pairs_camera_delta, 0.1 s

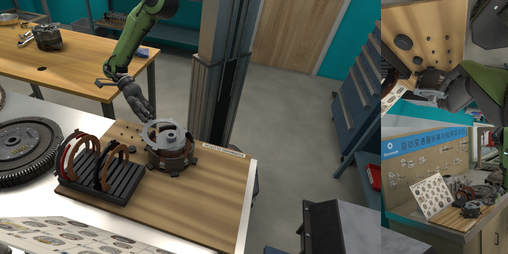R -146 -41 794, 55 44 -71, 27 71 65, 15, tips 15 32 124, 23 63 125, 6 61 125, -10 40 66. Base. Camera 617, 7 -75 -66

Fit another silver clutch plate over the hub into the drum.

position x=+0 y=+0 z=+0 rotation rx=-0.1 ry=+0.0 rz=-0.2 grip=+14 thumb thumb_x=+0 thumb_y=-18 thumb_z=+2 index index_x=+0 index_y=+19 index_z=+3 middle middle_x=-1 middle_y=-12 middle_z=-14 ring ring_x=+0 ring_y=+0 ring_z=+0 | base forward=+0 left=+0 turn_left=+0.0
